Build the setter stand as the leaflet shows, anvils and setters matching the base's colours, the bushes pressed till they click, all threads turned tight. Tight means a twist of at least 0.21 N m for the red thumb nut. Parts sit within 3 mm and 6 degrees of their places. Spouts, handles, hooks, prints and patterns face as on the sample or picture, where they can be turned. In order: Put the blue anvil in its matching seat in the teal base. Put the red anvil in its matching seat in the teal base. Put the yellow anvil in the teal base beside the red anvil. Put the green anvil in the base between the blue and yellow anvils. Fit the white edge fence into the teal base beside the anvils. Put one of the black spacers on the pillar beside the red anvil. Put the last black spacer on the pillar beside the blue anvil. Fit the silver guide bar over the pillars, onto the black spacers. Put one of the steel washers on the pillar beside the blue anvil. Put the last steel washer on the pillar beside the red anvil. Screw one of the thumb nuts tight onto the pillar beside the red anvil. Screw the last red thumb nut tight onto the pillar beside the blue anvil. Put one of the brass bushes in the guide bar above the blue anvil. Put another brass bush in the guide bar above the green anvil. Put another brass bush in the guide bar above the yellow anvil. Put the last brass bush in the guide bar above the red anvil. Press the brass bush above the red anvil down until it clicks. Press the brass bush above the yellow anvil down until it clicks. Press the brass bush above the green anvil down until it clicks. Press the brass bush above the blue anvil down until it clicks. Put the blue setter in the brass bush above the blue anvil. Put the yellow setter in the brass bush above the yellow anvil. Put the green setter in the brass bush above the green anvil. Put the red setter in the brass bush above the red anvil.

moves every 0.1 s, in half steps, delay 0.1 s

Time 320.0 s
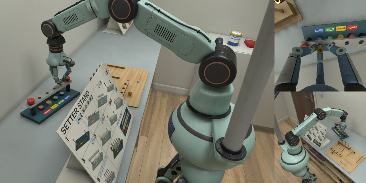C534 R420646479500600500411500453015t500484646i513507646m487508646e494547451

R504506498
R504506498
R502506499501500502500
R500508500
R500508500i491494495m509492495
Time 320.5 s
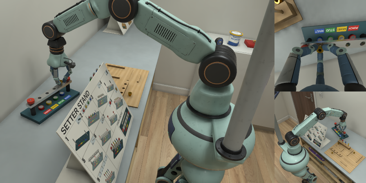C534 R420647479499600501411500453015t500484646i513507646m487508646e494546450

R500506500
R500506500
hold
hold
hold
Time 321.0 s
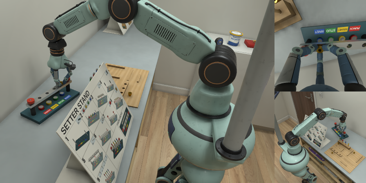C534 R420649479499600501411499453015t500484646i512507646m486507646e494547450

Rt500504498i496497497m505497497
Rt500501500i499500500m501500500
Rt500498500i502501500m498501500
Rt500496500i504502500m496502500
Rt500494500i506503500m495503500
Ri506503500
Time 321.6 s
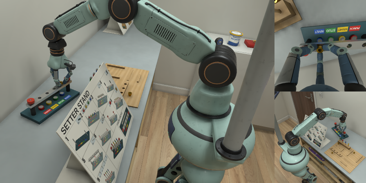C534 R420649479499600501411499453019t500481646i514508646m484508647e494547450

hold
Rm499501500
hold
R500498500i500500501
R500492500500498500500
